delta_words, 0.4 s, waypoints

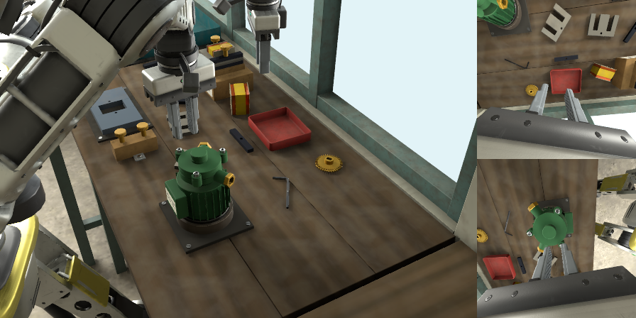R -109 481 726, 0 100 0, -84 0 -54, 20. L 36 462 937, 0 100 0, -12 0 99, 34. Base. Camera 679, -2 60 80, 100 3 0

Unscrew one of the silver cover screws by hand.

R left 14 down 29 away 7 cw 10 L right 0
